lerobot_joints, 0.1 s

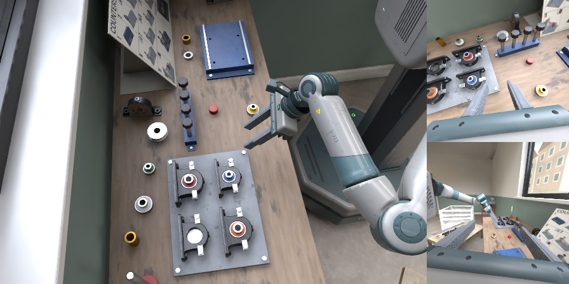R joints 1 46 23 118 -53 75 -44, 458 -300 253, 26 96 -7, 96 -27 -10, 128. L joints 62 48 -68 135 44 -89 -115, 576 185 96, 56 -12 -82, -22 -98 0, 54. Torso joints 661. Camera 727 674 937, -5 -50 -86, -99 17 -4
{"right_j1.pos": 1.3, "right_j2.pos": 45.6, "right_j3.pos": 23.5, "right_j4.pos": 118.3, "right_j5.pos": -52.8, "right_j6.pos": 75.3, "right_j7.pos": -44.5, "right_grip.pos": 100, "left_j1.pos": 62.1, "left_j2.pos": 48.1, "left_j3.pos": -68.5, "left_j4.pos": 134.5, "left_j5.pos": 44.4, "left_j6.pos": -88.9, "left_j7.pos": -114.6, "left_grip.pos": 42, "t1.pos": 661.4}

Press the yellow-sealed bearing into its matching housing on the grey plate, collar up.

{"right_j1.pos": 1.2, "right_j2.pos": 45.6, "right_j3.pos": 23.5, "right_j4.pos": 118.3, "right_j5.pos": -52.8, "right_j6.pos": 75.3, "right_j7.pos": -44.5, "right_grip.pos": 100, "left_j1.pos": 62.1, "left_j2.pos": 41.5, "left_j3.pos": -71.1, "left_j4.pos": 136.3, "left_j5.pos": 42.3, "left_j6.pos": -91.0, "left_j7.pos": -114.0, "left_grip.pos": 42, "t1.pos": 661.4}
